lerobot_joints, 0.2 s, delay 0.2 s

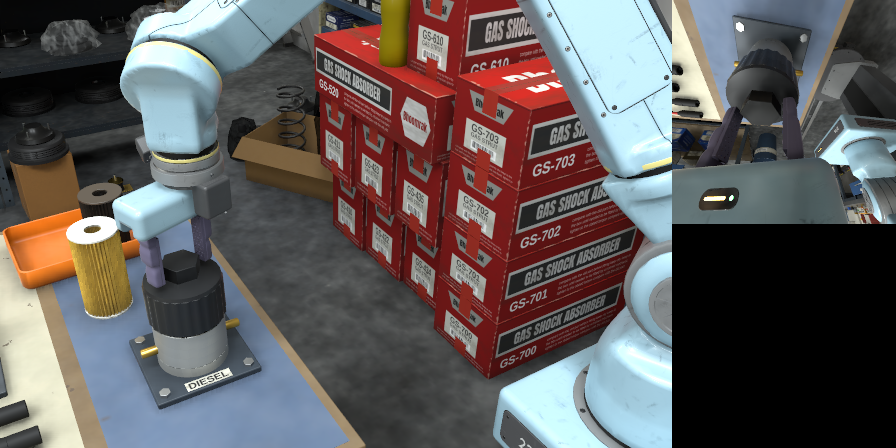R joints 64 30 33 104 -37 61 -148, 437 -312 134, 0 0 -100, -93 -35 0, 50. Torso joints 469. Base. Camera 602 270 524, -42 -74 -52, -87 50 0
{"j1.pos": 63.7, "j2.pos": 30.1, "j3.pos": 33.3, "j4.pos": 103.6, "j5.pos": -36.8, "j6.pos": 61.0, "j7.pos": -148.5, "grip.pos": 69, "t1.pos": 469.0, "forward.pos": 0.0, "left.pos": 0.0, "turn_left.pos": 0.0}

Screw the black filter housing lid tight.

{"j1.pos": 64.4, "j2.pos": 31.3, "j3.pos": 35.4, "j4.pos": 102.3, "j5.pos": -38.9, "j6.pos": 62.3, "j7.pos": -157.7, "grip.pos": 69, "t1.pos": 469.0, "forward.pos": 0.0, "left.pos": 0.1, "turn_left.pos": 0.0}
